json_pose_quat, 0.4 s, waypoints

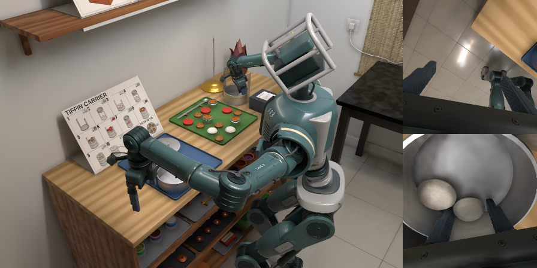R 367 -638 25, -23 -15 -96, 54 -84 0, 55. L 443 451 242, 1 1 -100, 0 -100 -1, 110. Base. Camera -2 1194 1050, 26 -78 -57, -95 -30 -3
{"right": {"position": [0.367, -0.638, 0.025], "rotation": [0.040, 0.949, 0.281, -0.135], "gripper": 0.055}, "left": {"position": [0.443, 0.451, 0.242], "rotation": [0.003, -1.000, 0.000, -0.004], "gripper": 0.110}, "base": [0.000, 0.000, 0.000]}

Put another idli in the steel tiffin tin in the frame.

{"right": {"position": [0.369, -0.633, 0.121], "rotation": [0.042, 0.952, 0.272, -0.131]}, "left": {"position": [0.442, 0.451, 0.242]}}
